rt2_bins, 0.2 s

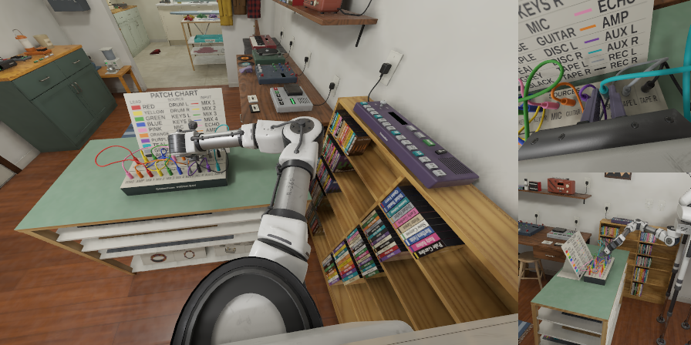R 839 179 857, 68 1 -73, 1 -100 0, 17. Base. Camera 248 -10 1357, 66 -8 -75, -12 -99 0

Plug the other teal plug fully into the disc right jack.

0 128 127 129 128 130 128 191 128 128 128
